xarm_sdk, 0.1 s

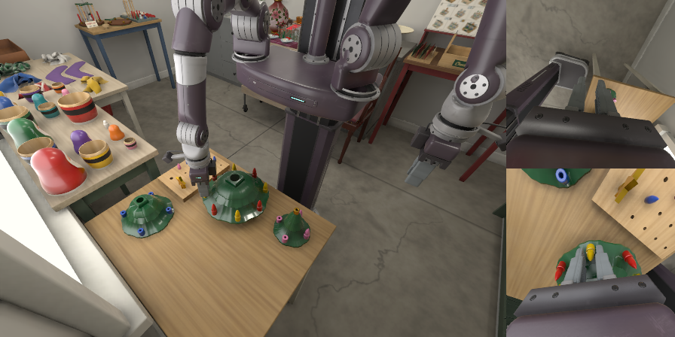R 433 -59 864, 0 0 -100, -69 -73 0, 22. L 172 417 1050, 0 -1 -100, 99 11 -1, 22. Base. Camera 695 363 1429, -55 -46 -70, -65 76 1
right.set_servo_cartesian([433.0, -59.2, 863.9, 179.9, -0.3, -43.4])
right.set_gripper_position(198)
left.set_servo_cartesian([171.6, 416.7, 1050.4, -179.7, 0.6, 96.2])
left.set_gripper_position(197)
base.move(0.0, 0.0, 0.0)

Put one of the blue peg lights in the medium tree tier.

right.set_servo_cartesian([432.0, -62.7, 890.6, 179.9, -0.1, -42.9])
left.set_servo_cartesian([171.4, 416.7, 1050.5, -179.7, 0.6, 96.2])
base.move(0.1, 0.0, 0.0)
